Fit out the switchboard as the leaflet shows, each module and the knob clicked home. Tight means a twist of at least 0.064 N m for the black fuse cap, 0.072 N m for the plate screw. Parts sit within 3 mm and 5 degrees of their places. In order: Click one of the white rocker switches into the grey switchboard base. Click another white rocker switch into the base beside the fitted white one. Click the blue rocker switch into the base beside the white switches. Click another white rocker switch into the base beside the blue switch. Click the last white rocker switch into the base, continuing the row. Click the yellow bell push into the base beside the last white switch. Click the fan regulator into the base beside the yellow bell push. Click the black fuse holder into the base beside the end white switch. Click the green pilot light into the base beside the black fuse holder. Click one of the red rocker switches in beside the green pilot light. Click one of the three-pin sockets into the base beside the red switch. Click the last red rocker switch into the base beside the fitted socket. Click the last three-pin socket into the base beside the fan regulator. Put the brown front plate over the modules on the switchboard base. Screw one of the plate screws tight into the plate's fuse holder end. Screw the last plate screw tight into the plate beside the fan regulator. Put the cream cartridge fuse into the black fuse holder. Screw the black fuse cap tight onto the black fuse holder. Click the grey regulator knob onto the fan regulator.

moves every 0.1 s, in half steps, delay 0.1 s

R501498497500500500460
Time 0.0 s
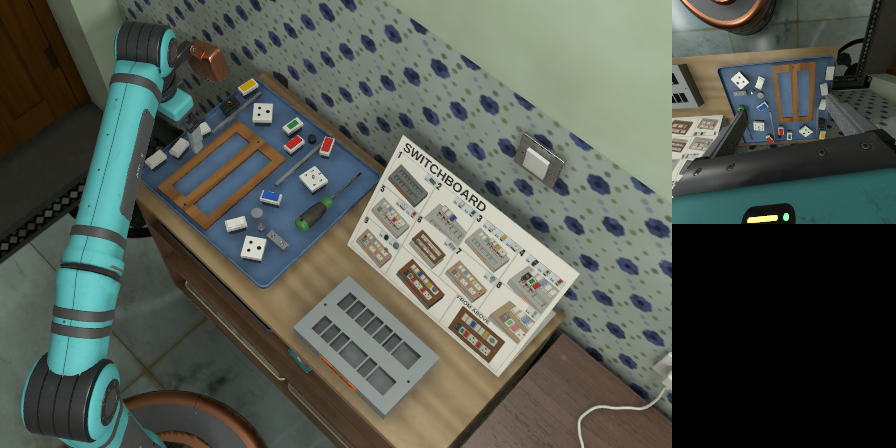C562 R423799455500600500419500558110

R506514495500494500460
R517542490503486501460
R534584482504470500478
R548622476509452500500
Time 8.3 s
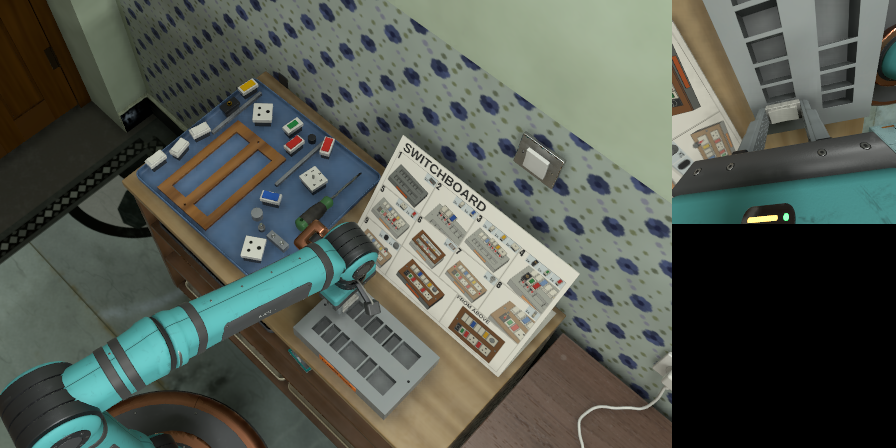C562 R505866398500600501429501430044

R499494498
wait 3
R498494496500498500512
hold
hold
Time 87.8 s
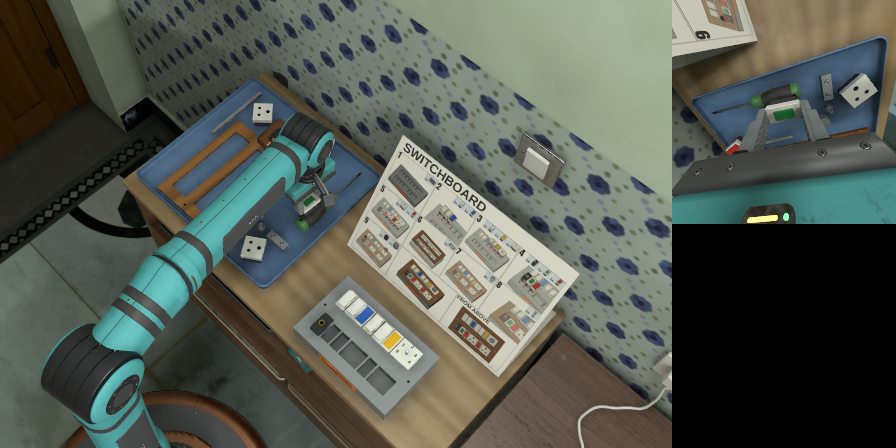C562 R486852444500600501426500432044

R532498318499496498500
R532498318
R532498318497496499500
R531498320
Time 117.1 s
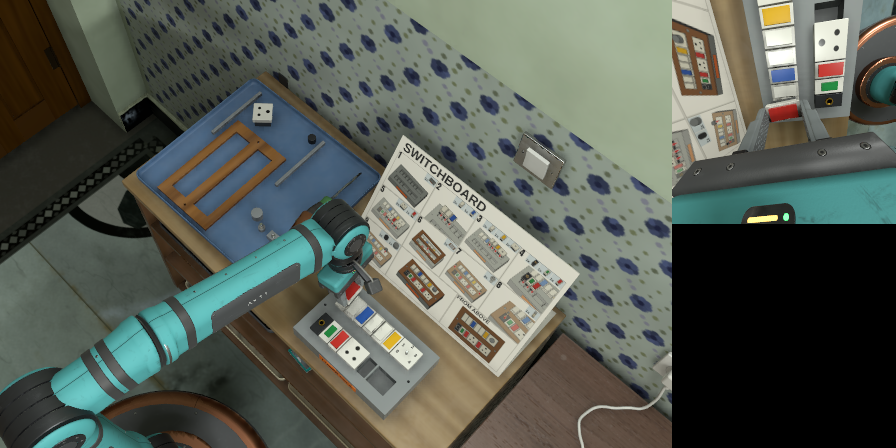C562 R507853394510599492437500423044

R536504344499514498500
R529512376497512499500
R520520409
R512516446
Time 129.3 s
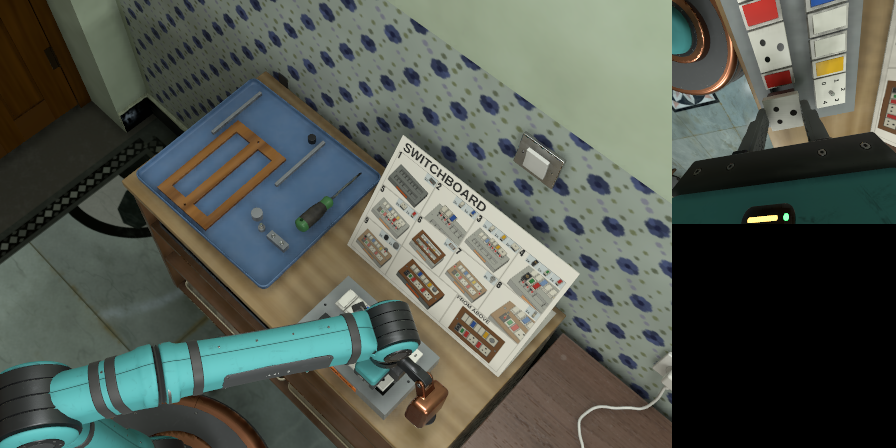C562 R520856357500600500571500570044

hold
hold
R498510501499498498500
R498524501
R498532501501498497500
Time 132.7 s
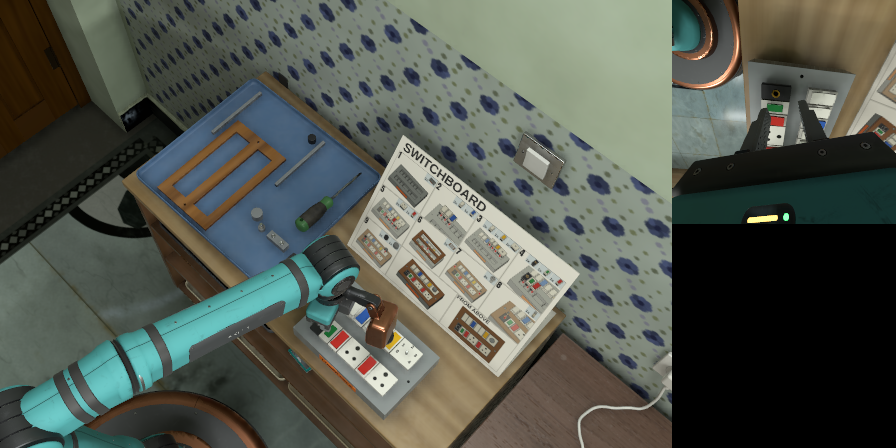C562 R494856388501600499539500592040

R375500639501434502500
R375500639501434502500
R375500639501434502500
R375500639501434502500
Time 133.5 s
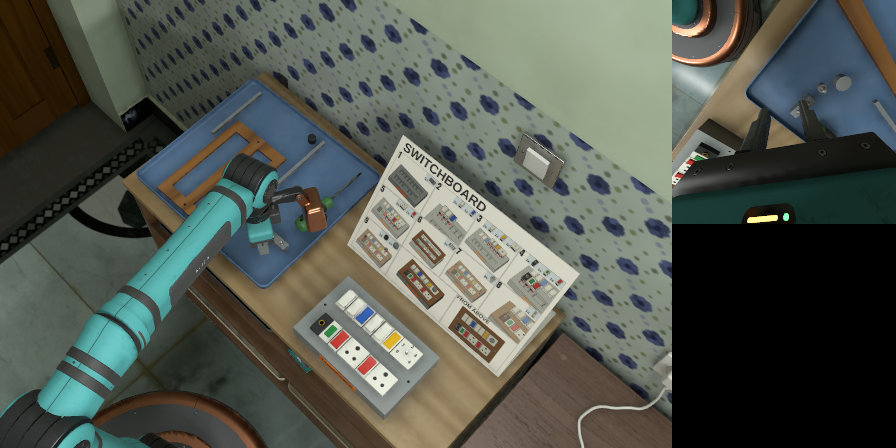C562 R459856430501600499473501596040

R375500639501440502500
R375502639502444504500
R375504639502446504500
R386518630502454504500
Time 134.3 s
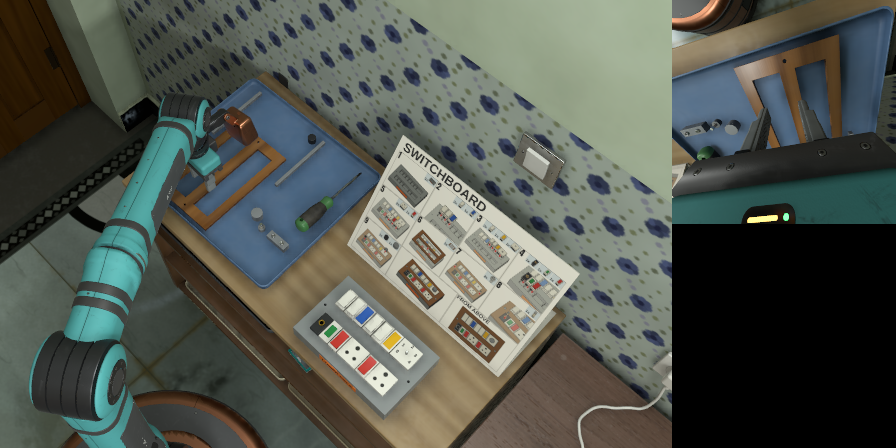C562 R426861468501600499429501571040

R493532508
hold
hold
hold
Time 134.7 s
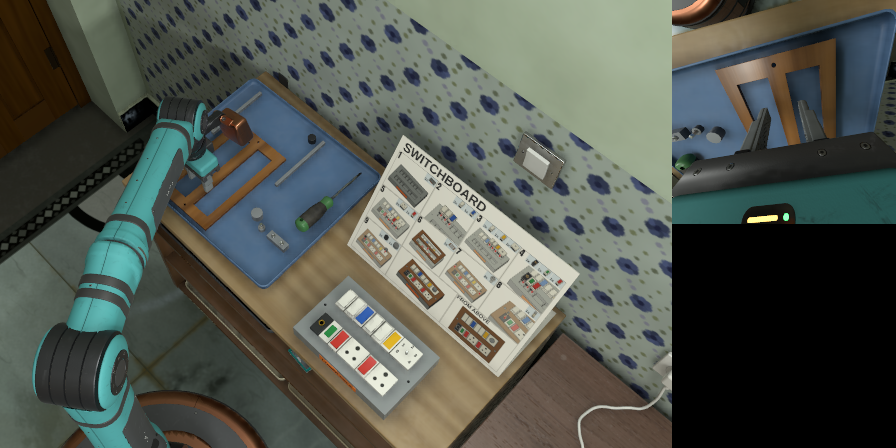C562 R425867470500600500427500569040

R499498498
hold
R499510498
R501526497501498502500
R501538497
R501542497
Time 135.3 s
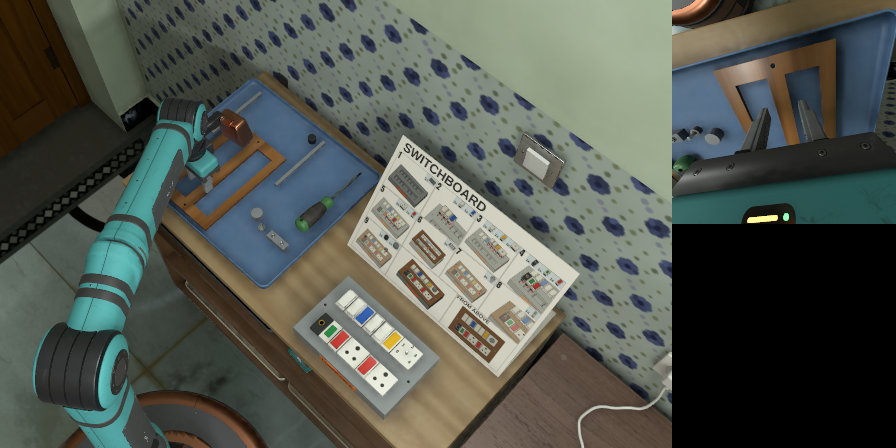C562 R425868470500600500427500569040

R502532499
hold
hold
R501500497500500500460
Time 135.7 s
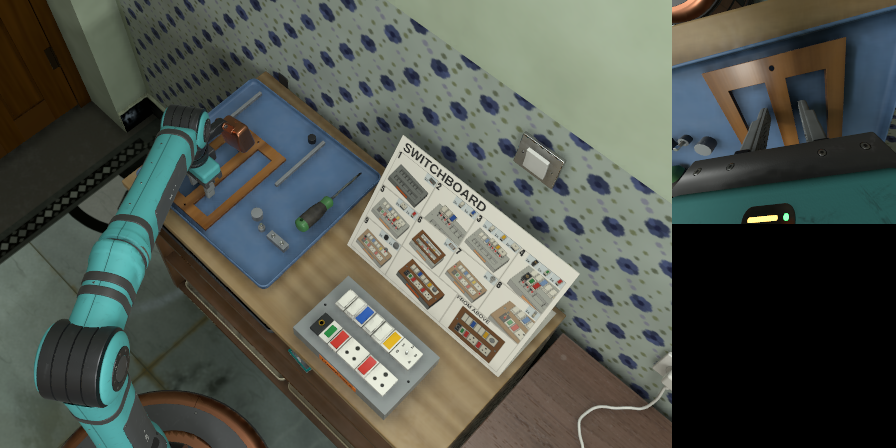C562 R425874470500600500427500568040

hold
hold
hold
hold
R501474497
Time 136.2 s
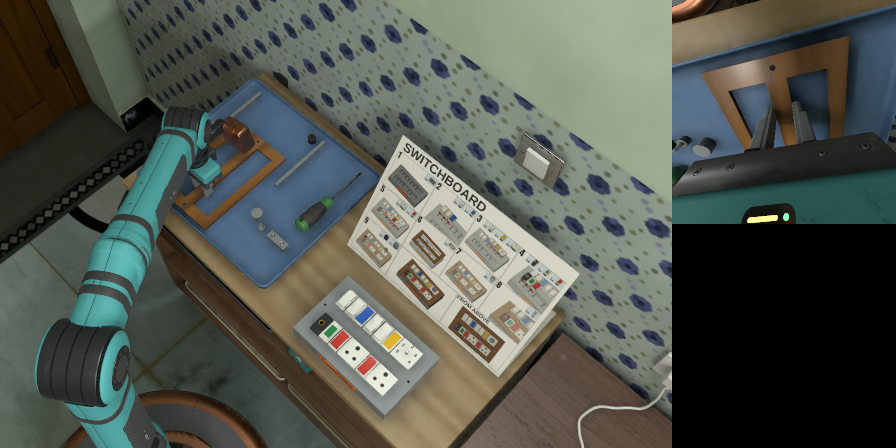C562 R425874470500600500427500568024

R500446496
R514408483500494500500
R532380465500484500500
R564388433500472500500
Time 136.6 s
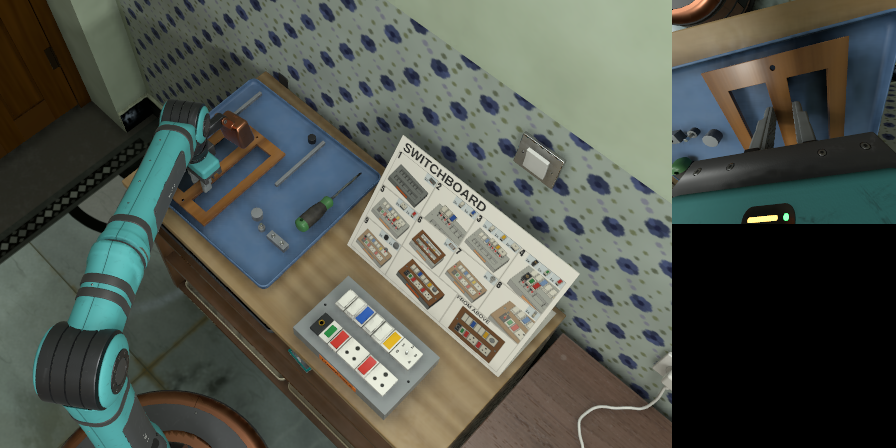C562 R425867469499600500426500567024

R592414404500462500500
R615452381500456500500
R627476369502450499500
R630490363501446497500
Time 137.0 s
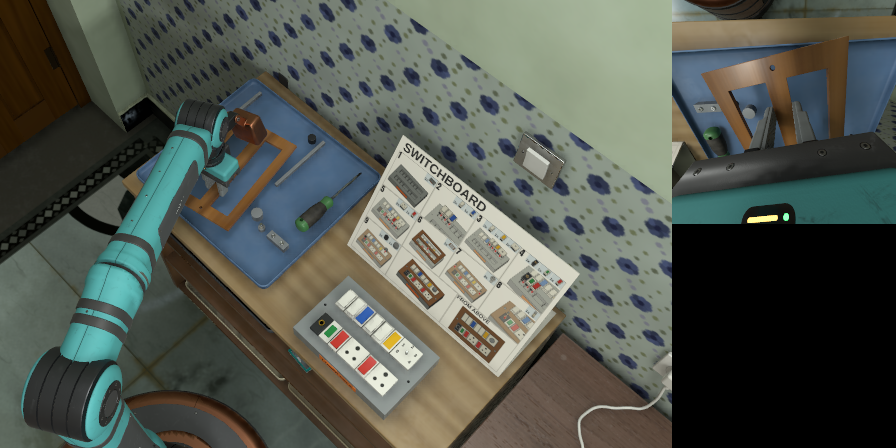C562 R438854456499600500415499552024

R632494362501442497500
R632496362499438498500
R632498362499436498500
R632498362499434498500
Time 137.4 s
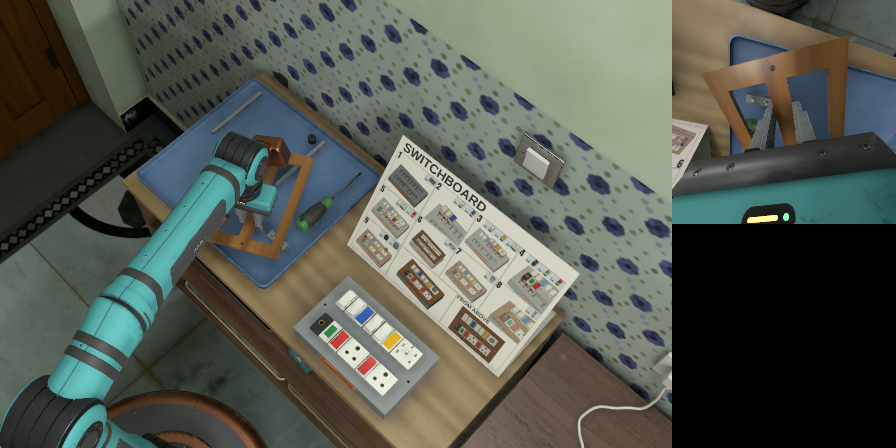C562 R458854436499600500403499525024

R632498362501434497500
R632498362501434497500
R632498362501434497500
R632500362499434498500
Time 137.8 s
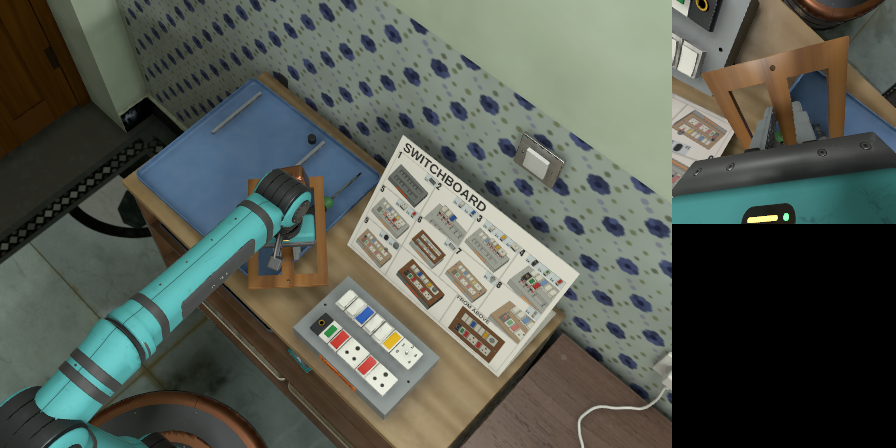C562 R477853415499600501400499491024

R632500362499436498500
R632498362499438498500
R632498362499442498500
R631498364498444496500
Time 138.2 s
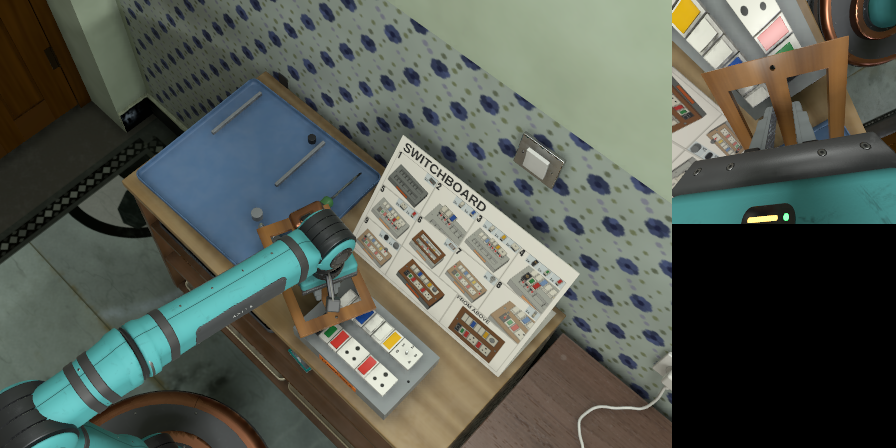C562 R494854397499600501407499462024

R629500365498450496500
R622502373499456498500
R610504385497464499500
R583516413497474499500
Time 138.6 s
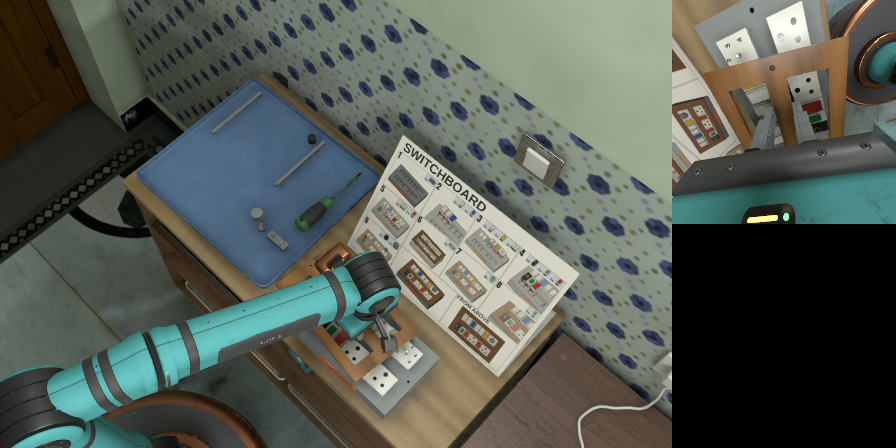C562 R515854375500600501423501436024

R555528442497484499500
R528528470
R512520488500496500500
hold
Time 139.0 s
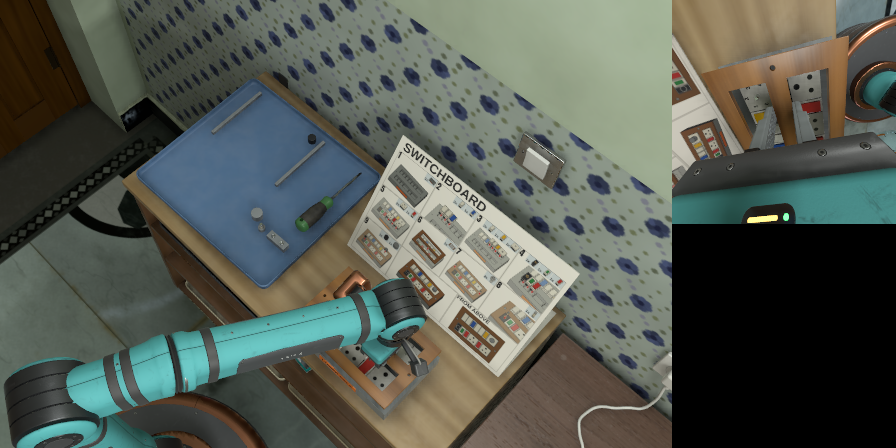C562 R523857366500600500429500430024

R499502498
hold
hold
hold
hold
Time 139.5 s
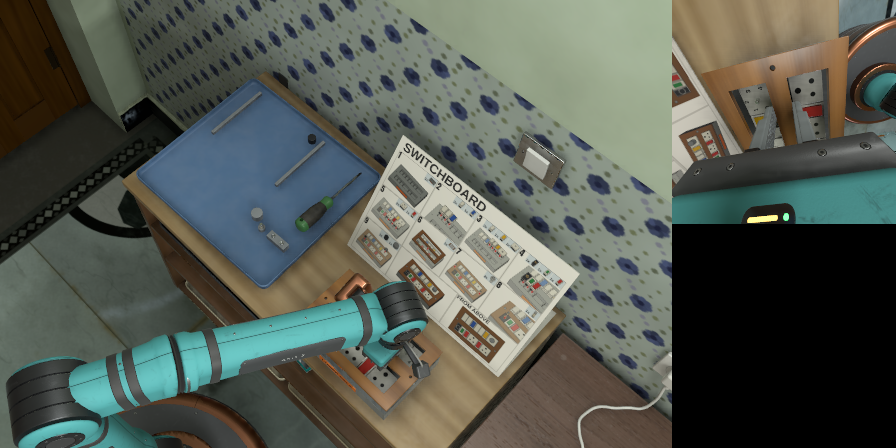C562 R524858366500600500429500429024

R497510499
R496524502
R496530502
R498526501
hold
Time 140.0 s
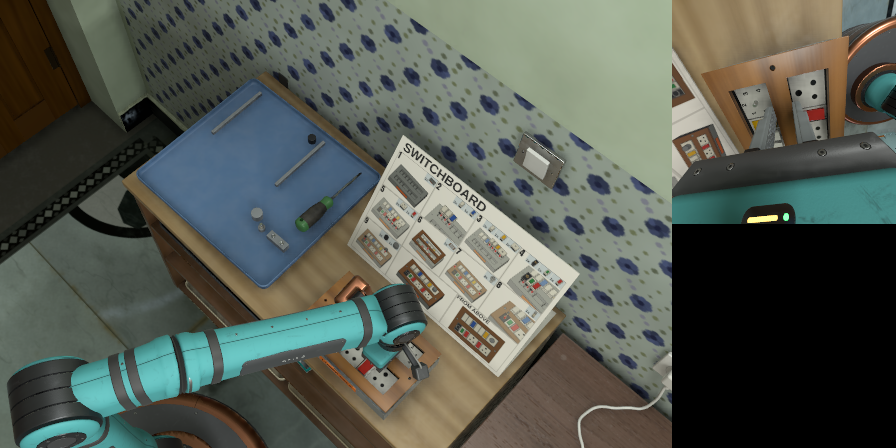C562 R524862366500600500429500429024

R497506499
hold
hold
R497500499
R497498499
R497500499
R497504499
hold
R497506499
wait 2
R497500499
R497496499
R497500497
R497504497
hold
R497504499
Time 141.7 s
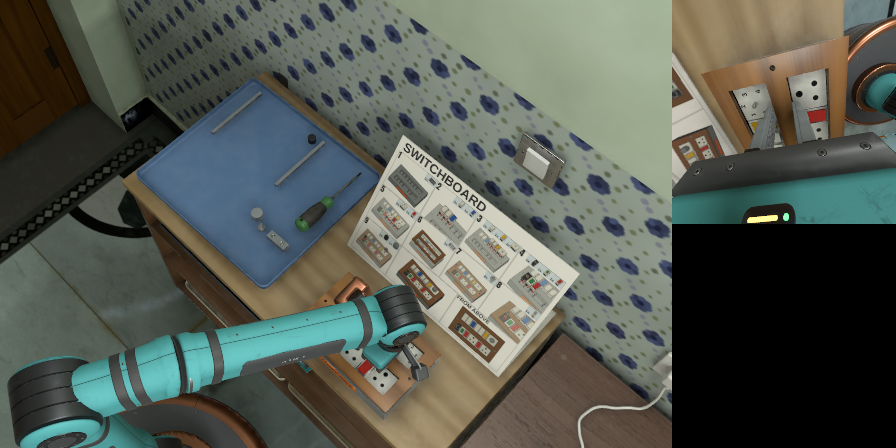C562 R524862366500600500429500429024

hold
hold
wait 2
R497498499499498498510
R497498499499498498505
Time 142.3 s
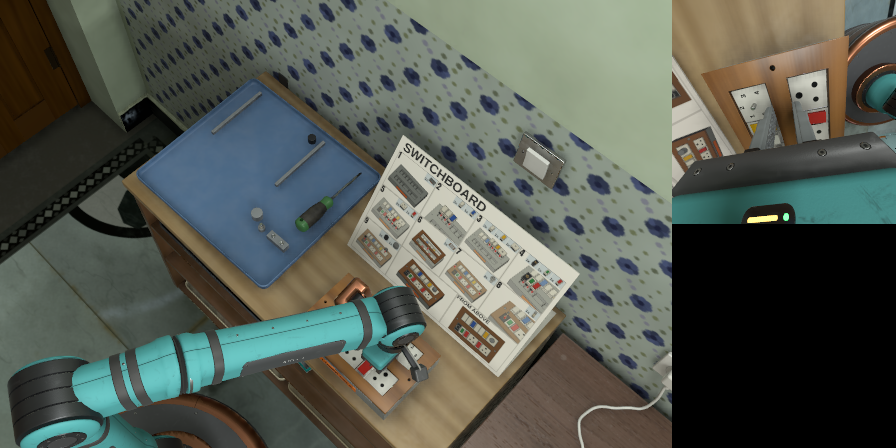C562 R524863366500600500429500429024

hold
R497498499500500500500
hold
hold
R495486504
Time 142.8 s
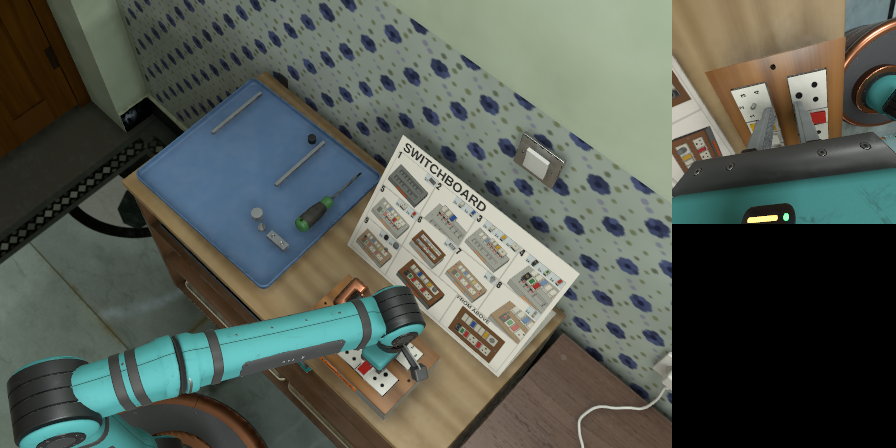C562 R524863366500600500430500429029

R490464511
R467450537500494500500
R436454576500486500500
R406468612500476500511
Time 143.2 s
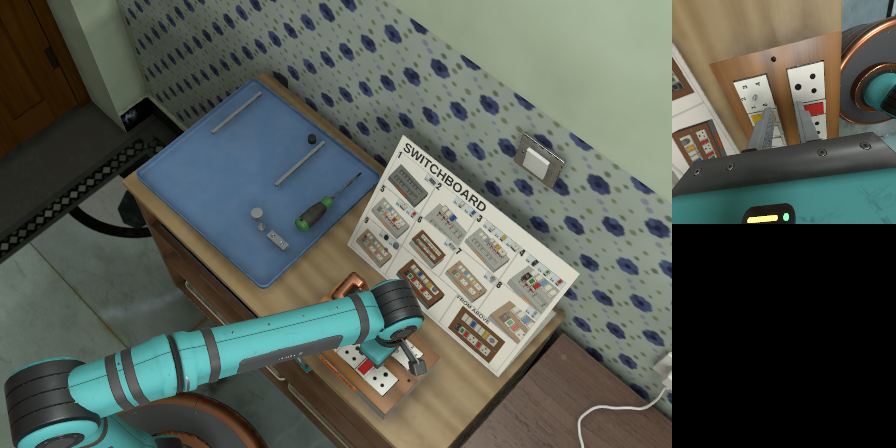C562 R523860367500600500430500429029

R387484636500468500500
R377492645500462500500
R375496648503458501500
R374498651503456501500
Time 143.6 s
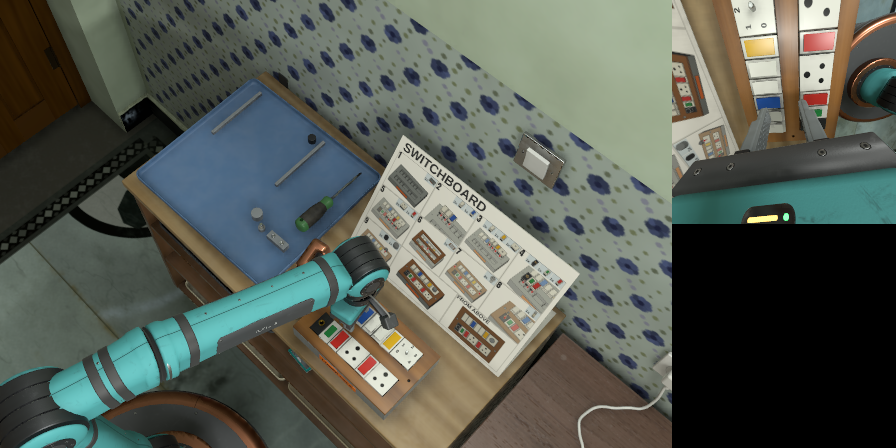C562 R507856388501600499443499418040

R374500651503456501500
R374500651501456502500
R374500651501458502500
R378506647501460502500
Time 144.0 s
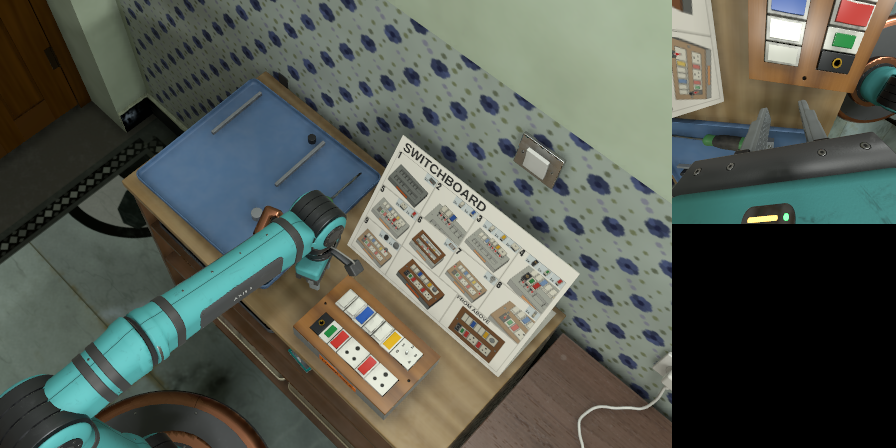C562 R491856408501600499460500409040

R387518636503466501500
R408534611503472501500
R435550574503480501500
R464550541
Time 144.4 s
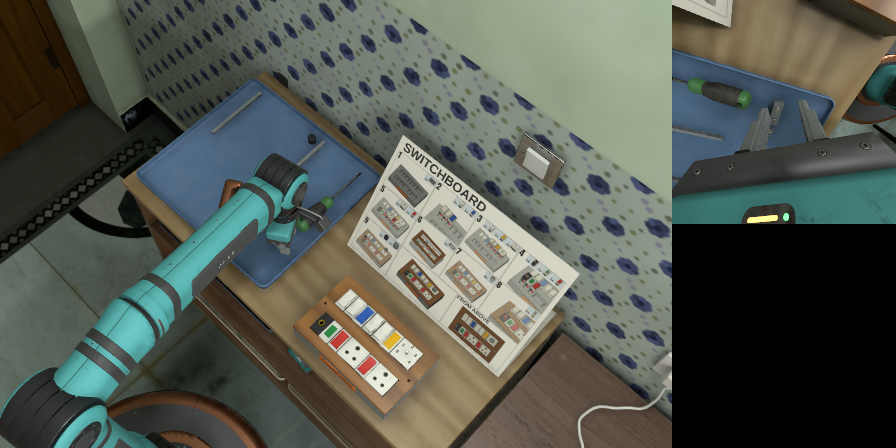C562 R473859430501600499479500402040

hold
R494518505
hold
hold
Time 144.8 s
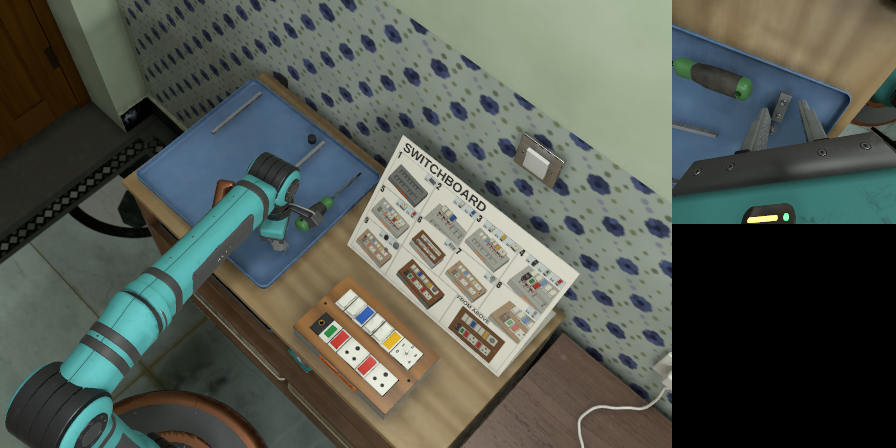C562 R470865434500600500482500402040

hold
hold
R499510498500500500476
R499524498
R499534498
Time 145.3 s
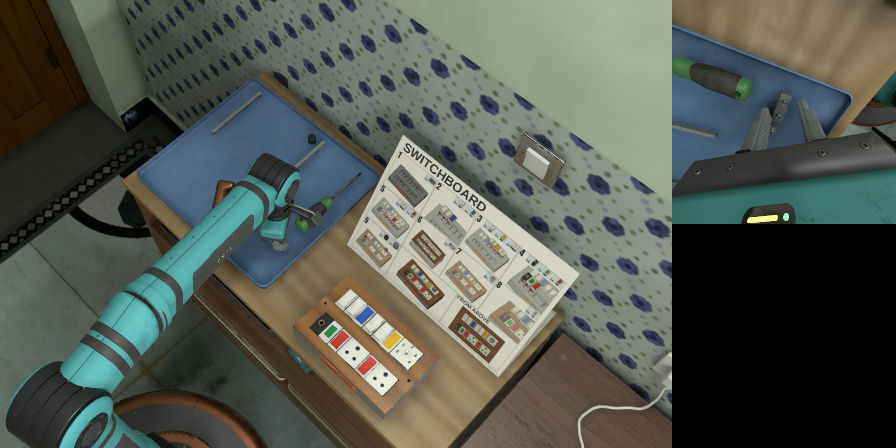C562 R470866434500600500483500402027

R499534498
R499524498
hold
hold
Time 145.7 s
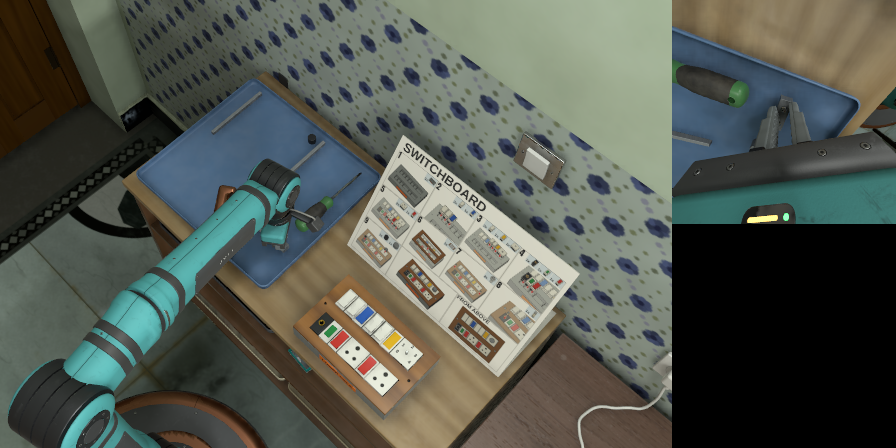C562 R470870434500600500483500402016

hold
hold
R499498498500500500484
hold
hold
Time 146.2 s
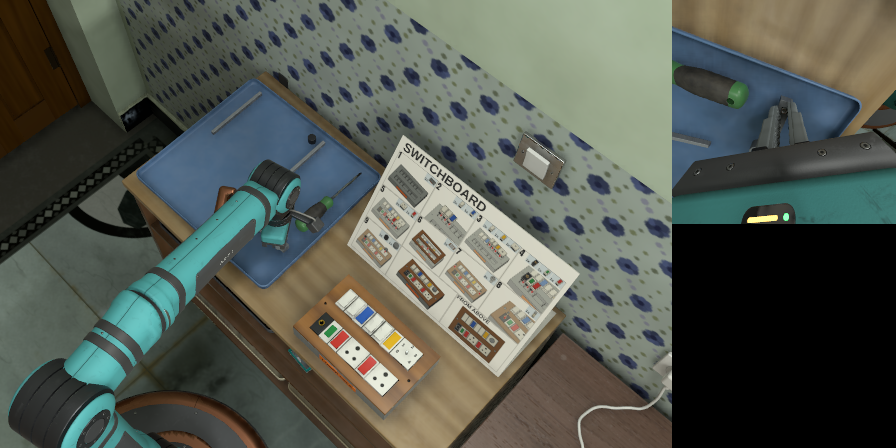C562 R470871434500600500483500402008

hold
R499484498
R499460498
R507428486500490500500
R519398465500478500500
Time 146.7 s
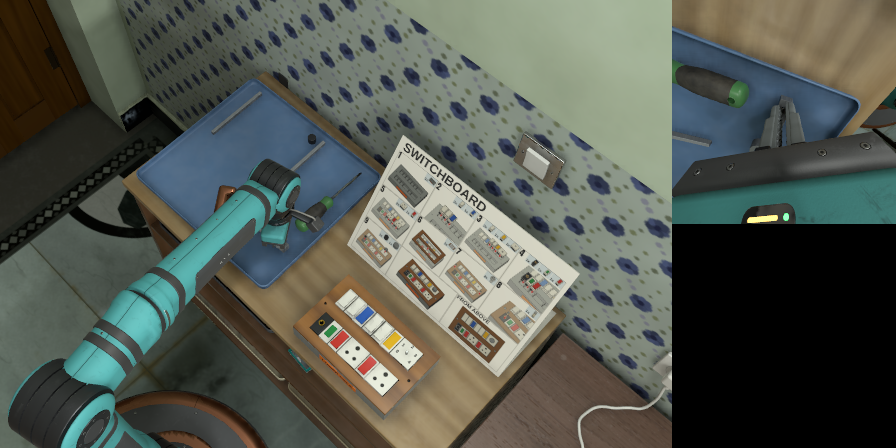C562 R470870434500600500483500402007

R540396433500460500500
R562414401500448500500
R579446375500440500500
R588474362499436498500
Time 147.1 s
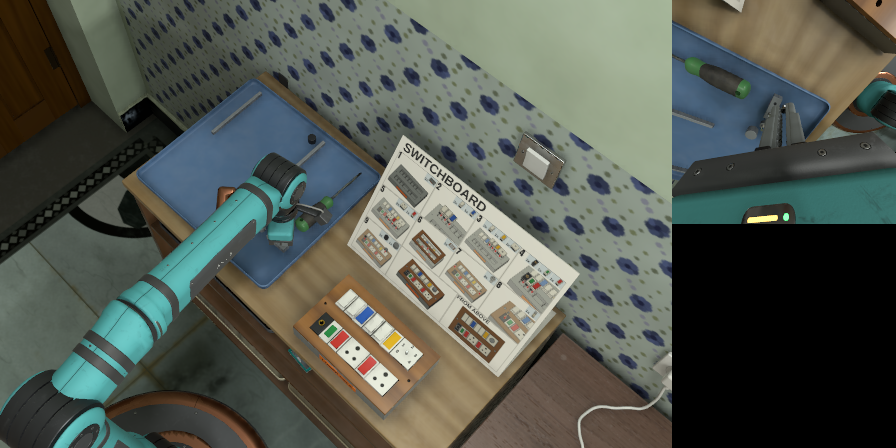C562 R473857429500600500494500400007

R587490360499438498500
R582502367499446498500
R568512389499458498500
R548526418497470499500
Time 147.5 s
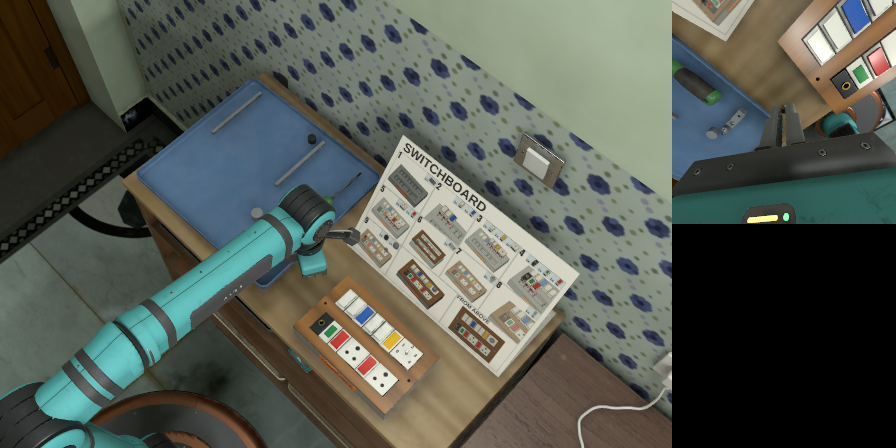C562 R487852407500600501530501405007

R529530449
hold
hold
hold
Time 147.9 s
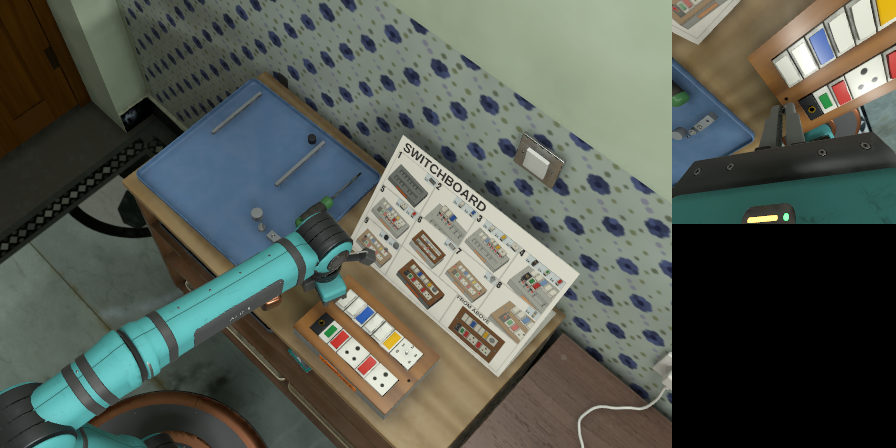C562 R493856397500600500541501409007

hold
hold
R500514500
R499526498
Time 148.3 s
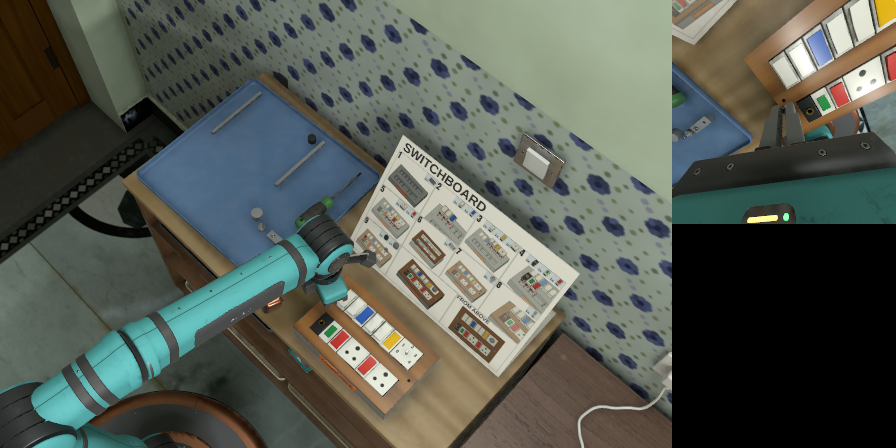C562 R493857396500600500542500409007

R499532498
R499528498
hold
hold
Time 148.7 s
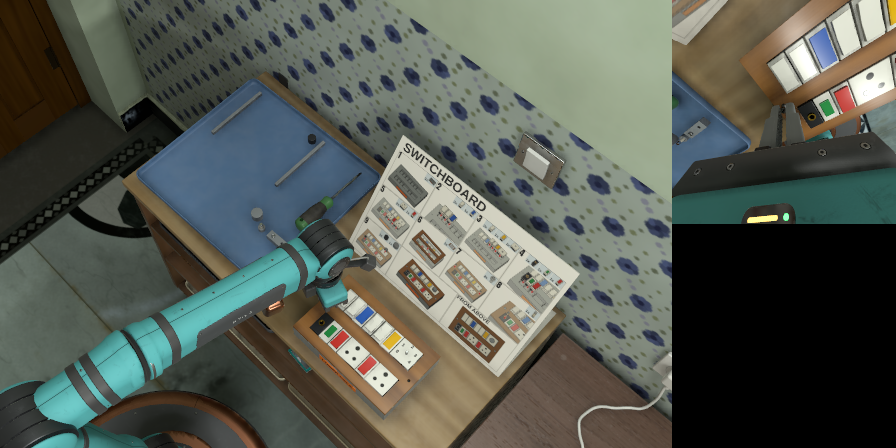C562 R494861396500600500542500409007

hold
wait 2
R499504498
R499508498502506499500
R499508498502546499500
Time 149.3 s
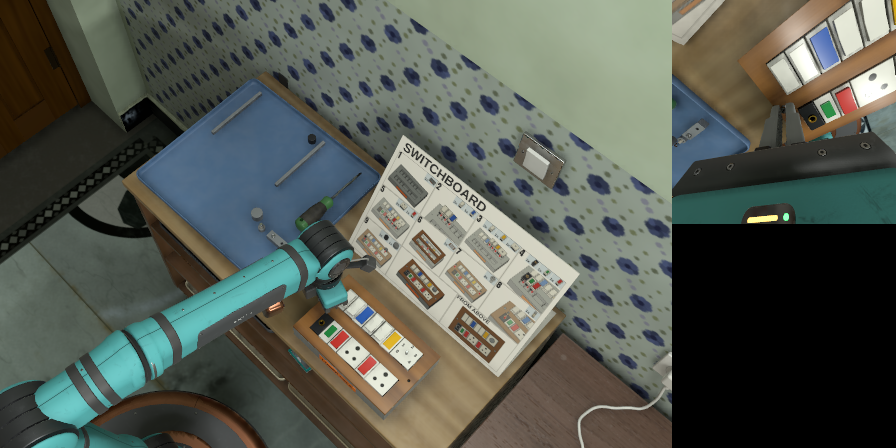C562 R494862396500600500542500409007

R499504498499592498500
R498500501500630500500
R498500501500650500500
R498500501500658500500
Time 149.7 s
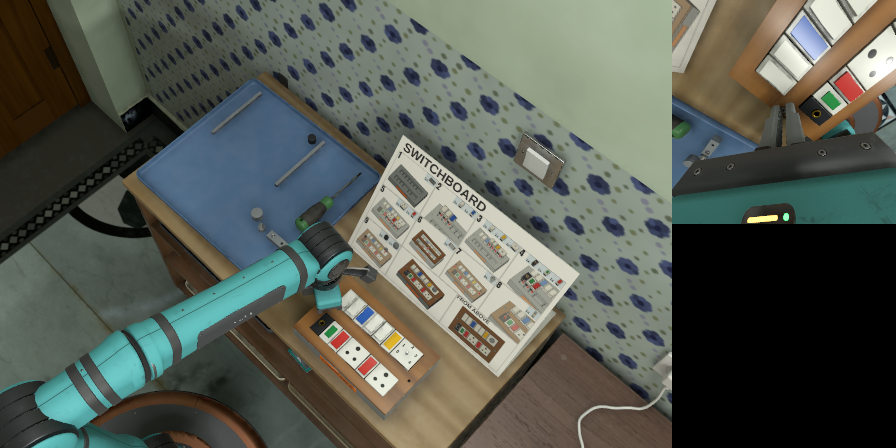C562 R494863396500600500510500400007

R498500501500660500500
R498500501502662499500
R500500500502662499500
R500500500502662499500
